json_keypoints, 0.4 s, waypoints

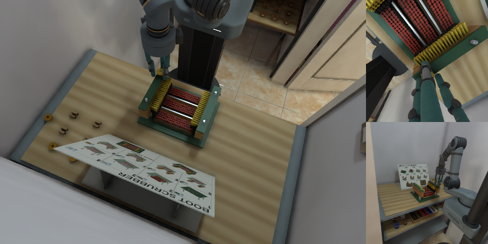R 433 -19 148, -1 0 -100, 100 9 -1, 36. Base. Camera 887 208 838, -40 -11 -91, -37 93 5
{"arm": {"points": [434.0, -18.9, 268.3, 405.2, -21.9, 148.5, 461.4, -16.8, 148.1]}, "base": [0.0, 0.0, 0.000]}

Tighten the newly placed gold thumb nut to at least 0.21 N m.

{"arm": {"points": [434.1, -18.8, 268.3, 412.4, -21.0, 148.5, 454.2, -17.3, 148.2]}}
